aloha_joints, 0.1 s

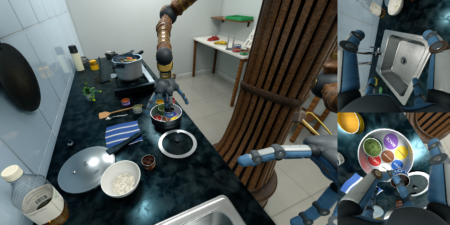R joints 71 61 -122 111 51 -72 -20, 502 -286 112, 1 4 -100, 29 96 4, 0, tips 0 -8 177, 121 0 175, 0 6 177, -121 0 175. L joints 19 -1 6 113 41 -81 19, 661 315 259, 67 -40 -63, -66 -70 -26, 195, tips 0 110 179, 110 0 179, 0 -110 179, -110 0 179. Torso joints 638. Base. Camera 944 324 619, -48 -65 -59, -79 61 -4
[0.336, -0.015, 0.113, 1.979, 0.720, -1.413, 0.331, 1.00, 0.000, 0.110, 0.179, 0.110, 0.000, 0.179, 0.000, -0.110, 0.179, -0.110, 0.000, 0.179, 1.246, 1.065, -2.127, 1.929, 0.890, -1.265, -0.350, 0.00, 0.000, -0.008, 0.177, 0.121, 0.000, 0.175, 0.000, 0.006, 0.177, -0.121, 0.000, 0.175, 0.638, 0.000, 0.000, 0.000]

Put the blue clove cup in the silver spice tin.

[0.336, -0.014, 0.113, 1.978, 0.720, -1.413, 0.331, 1.00, 0.000, 0.110, 0.179, 0.110, 0.000, 0.179, 0.000, -0.110, 0.179, -0.110, 0.000, 0.179, 1.245, 1.058, -2.132, 1.917, 0.886, -1.255, -0.356, 0.00, 0.000, 0.016, 0.160, 0.121, 0.000, 0.175, 0.000, -0.027, 0.150, -0.120, 0.000, 0.176, 0.638, 0.000, 0.000, 0.000]
